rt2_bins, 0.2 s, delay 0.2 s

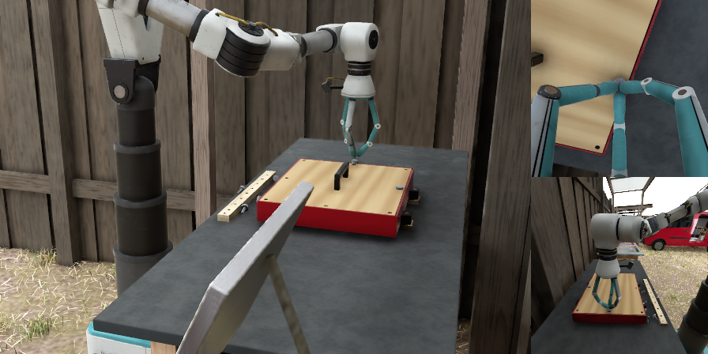R 554 164 93, 0 0 -100, 18 98 0, 3, tips 0 -9 199, 6 4 199, -7 4 198. Base. Camera 883 -1418 521, -33 90 -30, 94 34 0

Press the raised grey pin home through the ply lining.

0 128 128 124 128 128 128 249 128 121 132 137 133 133 119 133 133 128 128 128
